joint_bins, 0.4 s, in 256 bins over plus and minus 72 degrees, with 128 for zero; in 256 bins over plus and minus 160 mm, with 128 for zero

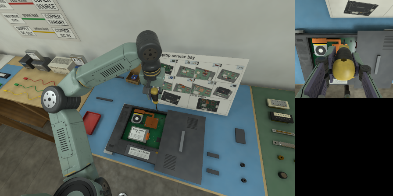R joints -41 114 67 97 61 108 114, 656 -108 1077, 0 0 -100, 0 -100 0, 31. Torso joints 618. Base. Camera 342 -226 1562, 50 25 -83, 28 -95 -12

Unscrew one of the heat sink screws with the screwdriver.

121 127 121 142 122 127 119 0 128 128 128 128
